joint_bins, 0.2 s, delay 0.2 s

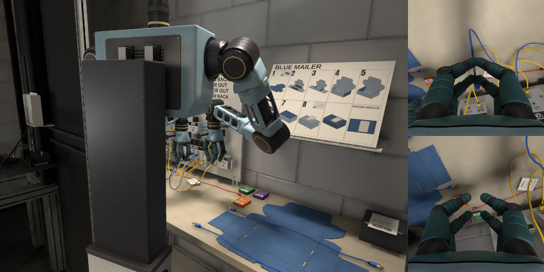R joints 28 22 -56 111 34 -107 8, 373 -65 201, 4 -2 -100, 59 81 1, 15, tips 19 -16 131, 19 15 131, -19 16 131, -19 -15 131. L joints 9 9 -32 108 13 -110 -88, 383 101 174, 1 1 -100, 55 83 1, 0, tips 19 6 130, 19 -4 130, -19 -8 131, -19 6 130. Torso joints 933. Base. Camera -605 -426 520, 90 38 -21, 39 -92 2

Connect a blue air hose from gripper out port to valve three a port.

126 132 126 132 129 131 122 34 128 128 128 128 128 128 128 128 128 128 128 128 128 143 149 124 138 135 117 0 128 128 128 128 128 128 128 128 128 128 128 128 128 128 128 128
